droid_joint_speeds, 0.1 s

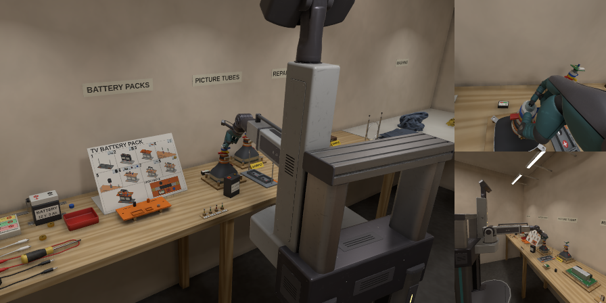R joints 2 94 96 3 -50 28, 768 10 993, 18 33 -93, 91 -41 3, 7, tips 18 28 105, 18 66 105, 7 32 69, -8 29 64, -17 31 57. Torso joints 630. Base. Camera -748 727 1603, 84 -41 -35, -43 -90 2

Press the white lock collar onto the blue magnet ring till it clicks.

[0.01, 0.00, 0.000, 0.01, 0.00, -0.02, 1.00, 0.000, 0.000, 0.000, -0.001, -0.012, -0.010, 0.000, 0.000, 0.000, 0.000, 0.000, 0.000, 0.000, 0.000, 0.000, 0.003, 0.000, 0.000, 0.00]
